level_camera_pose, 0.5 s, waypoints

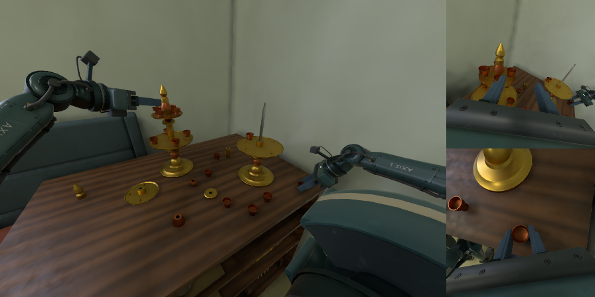R 319 416 455, -45 85 29, 55 0 83, 32. L -229 93 478, 52 24 82, 85 -2 -53, 60. Base. Head -39 29. Camera 441, 0 48 88, 100 0 0
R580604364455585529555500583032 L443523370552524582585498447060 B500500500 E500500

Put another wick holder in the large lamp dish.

R575587362457585531558500581000 E499500
